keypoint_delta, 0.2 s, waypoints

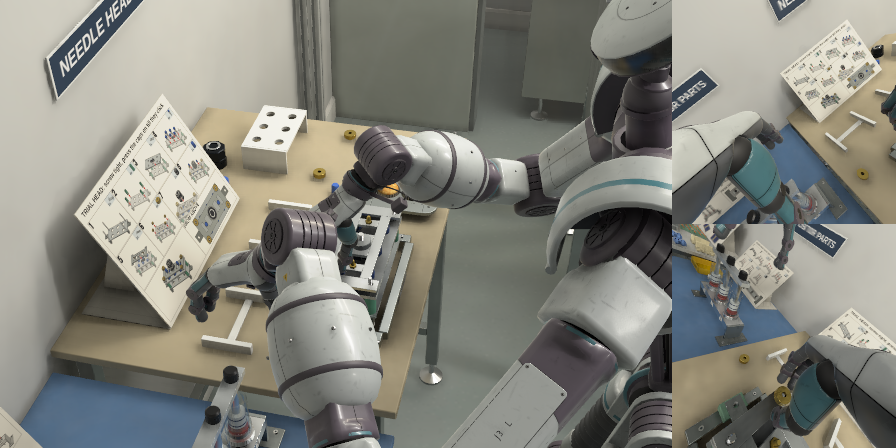R -52 1212 1332, -2 100 1, -96 -2 -28, 39, tips 21 29 153, 34 88 155, 9 88 154. L -171 1085 1075, -1 100 -1, 91 0 -41, 119, tips 22 14 152, 30 -130 153, 6 -130 155. Base. Camera 1349, -2 64 77, 100 3 0

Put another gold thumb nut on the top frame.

R499496501498500496506500500t500501500i500499500m500500500 L499500499500500500501500502t500500500i500500501m500499500 B500500500
